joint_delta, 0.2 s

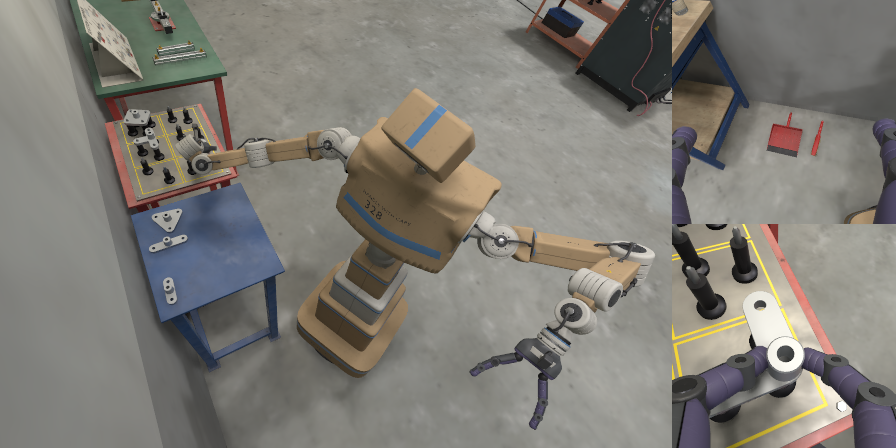R joints 28 56 -4 40 65 -97 127, 140 -820 122, -54 -46 -70, -66 75 2, 17, tips 0 -17 145, 0 17 146. L joints 53 116 -25 134 -53 6 -149, 368 453 369, 78 -7 -63, -15 -99 -8, 126, tips 0 75 146, 0 -74 147. Torso joints 566. Base. Camera 747 132 1171, -52 -25 -82, -59 80 12

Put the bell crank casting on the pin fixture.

R498493509497497512504485t500526487i500461478 L501500499500500500500500 B500500500
